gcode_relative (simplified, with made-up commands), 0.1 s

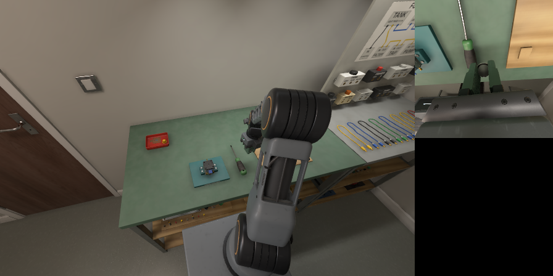R 433 -180 114, 0 0 -100, 9 -100 0, 19. Base. Head -15 47. Camera 17 146 714, 66 -18 -73, -26 -97 0

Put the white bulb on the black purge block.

G91 G1 X-0.8 Y26.3 Z2.3 A0.0 B0.0 C0.0 S13.7
